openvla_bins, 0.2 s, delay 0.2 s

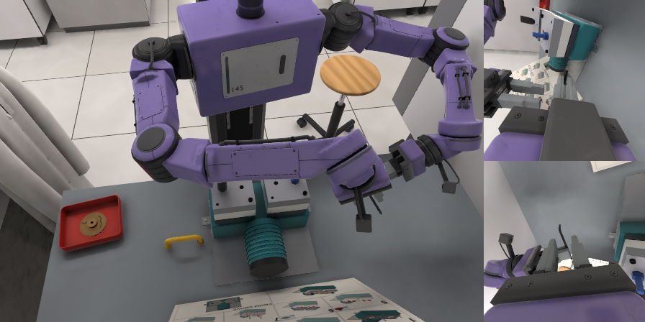R 260 75 682, 47 39 80, -87 37 33, 28. L 283 49 748, -82 51 26, 48 38 79, 4. Base. Camera 807, -1 -58 -81

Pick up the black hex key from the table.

134 133 137 128 128 128 77 128 128 128 128 128 128 0 128 128 128
